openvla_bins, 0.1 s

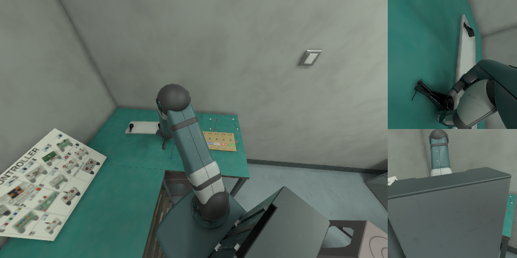R -206 62 944, 22 34 92, -86 -37 34, 17, tips 15 24 125, 15 69 126, 7 43 67. Base. Head -40 47. Camera 750, 0 -69 -73

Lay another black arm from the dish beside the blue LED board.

128 128 128 128 128 128 65 128 128 128 128 128 128 128 128 130 128 128 128 128 128
